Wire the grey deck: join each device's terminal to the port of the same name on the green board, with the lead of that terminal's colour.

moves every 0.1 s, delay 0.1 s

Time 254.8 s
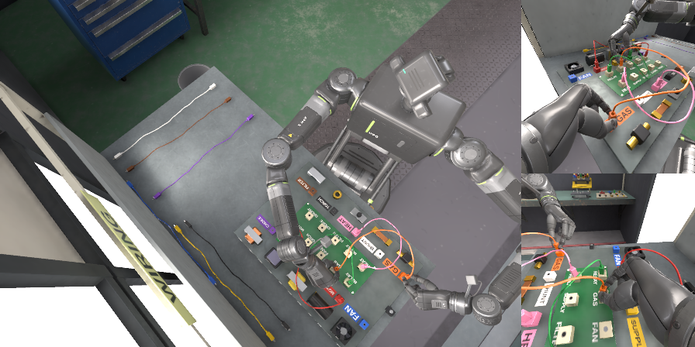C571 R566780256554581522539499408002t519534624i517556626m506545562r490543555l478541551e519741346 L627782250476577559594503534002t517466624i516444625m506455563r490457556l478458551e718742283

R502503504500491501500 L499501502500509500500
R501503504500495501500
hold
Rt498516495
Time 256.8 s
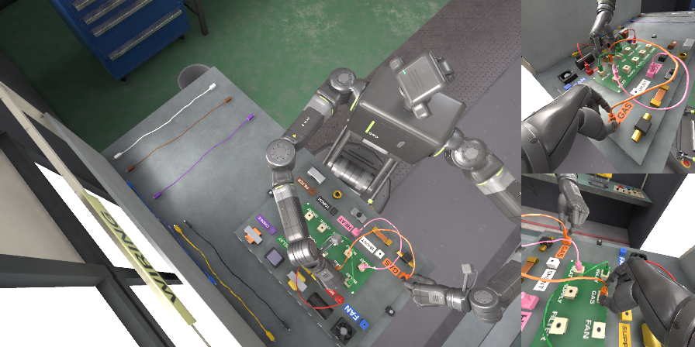C571 R567777257531593519551501414010t515529624i515565626m507543569r490540563l478539556e521735344 L627779250491592539598501520009t516470624i516436625m507457568r490459560l479461555e718740282

R503495504492500513500m500500502r500500502 L500494505483500495500m500500502r500500502l500500502
R502497503495500509500m500500502l500500502 L499496503489500497500r500500502
Rm500500502 Lr500500502l500500502
Rm500500502l500500502 L500499502m500500502r500500502
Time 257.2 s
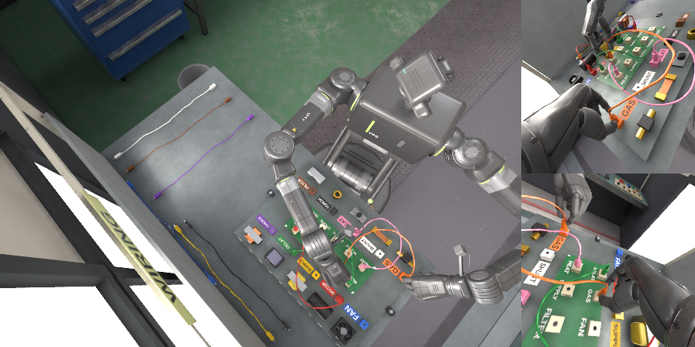C571 R568776257515598510551501414009t515529624i515564625m507543572r490540566l479539558e518727346 L627777251497598517598500521009t515470624i516436625m507457571r490459563l478460558e721737285

R500499502m500500502 Lm500500502r500500502l501500501
Rm500501502 Lm500500502
Lm500500502r500501501
Ll500501501
R499500503 L500501502
R499501504
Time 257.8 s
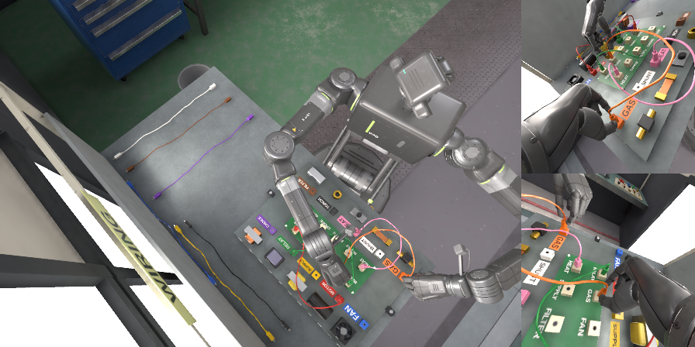C571 R568776257515598510551501414010t515529624i515564625m507544574r490540566l479539559e518726346 L627777251496598517598500521009t515470624i516436625m507457574r490460566l479461560e721736285

hold
L500500501
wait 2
R500499502t499505500i500496500 L500500502499500499500t500496500i500503500
R500498501499500500500
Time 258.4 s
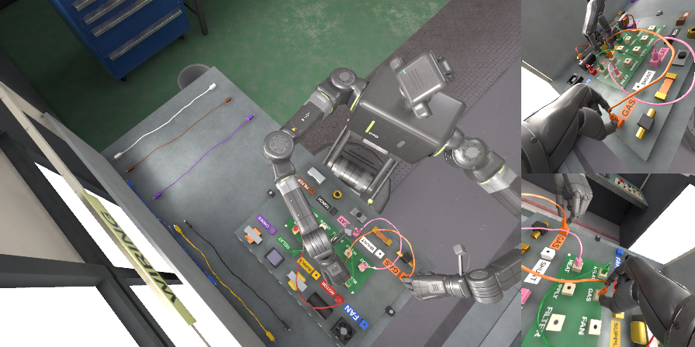C571 R567776258515598510551501414010t515529624i515564625m507544574r490540566l479539559e518726346 L628778251497598517598500521009t515470624i516436625m507457574r490460566l478461560e721736285

Rt500505500i500496500 Li500503500
Rt500505500i500496500 L500499501t499497500i500504500
Rt500505500i500496500 Lt499497500
Rt500505500i500496500 Li500504500
